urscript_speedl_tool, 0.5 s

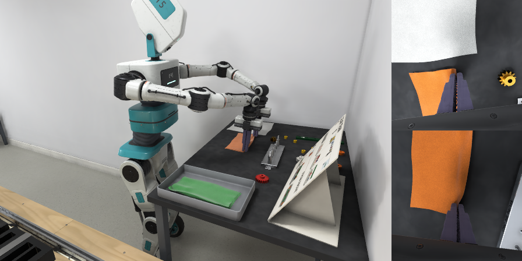R 241 524 1113, -6 100 3, 88 7 -46, 2. L 338 518 1301, -6 100 3, 89 7 -46, 3. Base. Camera 538, -1 35 94, 100 3 0

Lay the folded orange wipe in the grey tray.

speedl(in_tool([0.000, -0.015, -0.047, -0.04, -0.01, 0.00]), a=5) # right
rq_move(255) # right
speedl(in_tool([0.000, -0.020, -0.045, -0.03, -0.01, 0.00]), a=5) # left
rq_move(252) # left
set_base([0.000, 0.000, 0.000])
